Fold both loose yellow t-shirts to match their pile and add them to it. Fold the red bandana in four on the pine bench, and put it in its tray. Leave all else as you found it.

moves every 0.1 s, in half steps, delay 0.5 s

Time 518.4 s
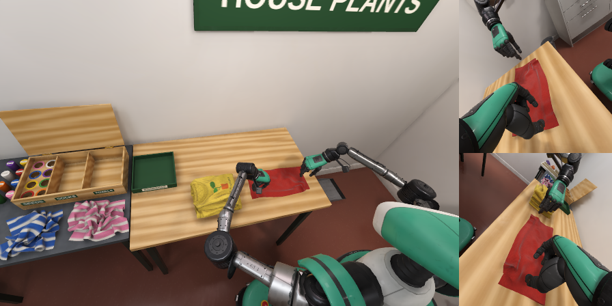C550 R623718404500600500401500488023t515520624i515573626m507543575r490540566l478539559e710672356 L560722383499600500407499464017t515476624i515431626m506456574r490460566l479461560e510675298

R496536474
R496532478
R496530484
R498528490
R500526494
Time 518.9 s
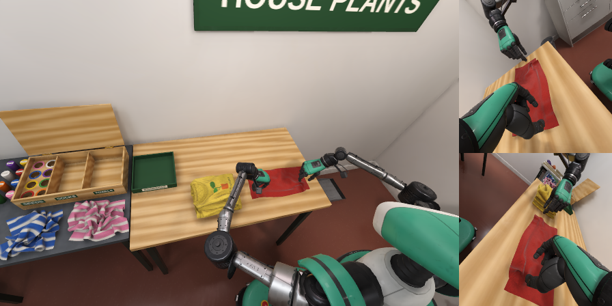C550 R622724399500600500401500488023t515520624i515573626m507543575r490540566l478539559e711674355 L560722383500600500407499464017t515476624i515431626m506456574r490460566l479461560e510675298

R499526498
R500526500e498502501
R500524500
R500518500
R499512498
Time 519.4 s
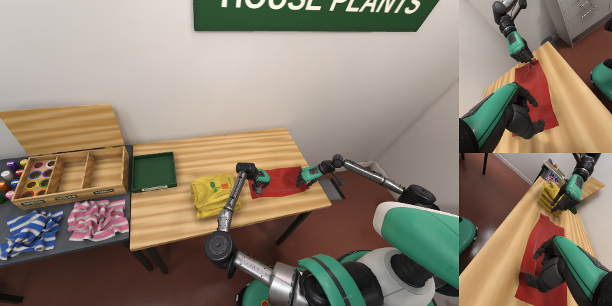C550 R621732395500600500401500488022t515521624i515573626m507543575r490540566l478539559e712677353 L560722383500600500407499464017t515476624i515431626m506456574r490460566l479461560e510675298

hold
Rt500498500i500502500
hold
R503500501t500497500i500502500
R504500500t500497500i500502500
